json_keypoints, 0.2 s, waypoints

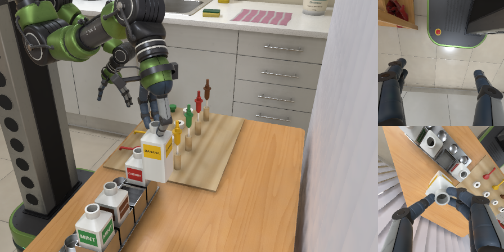R 606 -421 1016, -3 4 -100, -71 70 5, 20, tips 0 -18 145, 12 19 146, -12 18 146. L 122 221 696, 0 0 -100, -100 0 0, 126, tips 0 75 145, 12 -74 147, -12 -74 147. Base. Camera 871 -1015 1394, -27 82 -50, 95 31 1
{"right": {"points": [609.7, -424.7, 1135.5, 620.2, -434.4, 1014.7, 592.0, -406.7, 1016.5], "thumb": [0.0, -18.3, 144.6], "index": [11.5, 18.7, 146.3], "middle": [-11.5, 18.1, 146.2]}, "left": {"points": [122.3, 221.4, 816.4, 49.0, 221.5, 696.6, 195.1, 221.5, 696.2], "thumb": [0.0, 75.2, 145.4], "index": [11.5, -74.1, 146.5], "middle": [-11.5, -74.1, 146.5]}, "base": [0.0, 0.0, 0.000]}

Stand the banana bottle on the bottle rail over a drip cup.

{"right": {"points": [565.4, -447.6, 1116.5, 570.6, -452.3, 996.0, 553.0, -435.1, 997.1], "thumb": [0.0, -9.3, 141.8], "index": [11.5, 10.0, 143.3], "middle": [-11.5, 10.7, 144.3]}, "left": {"points": [122.1, 221.5, 816.4, 48.8, 221.6, 696.5, 194.9, 221.6, 696.2]}, "base": [0.1, 0.0, 0.000]}
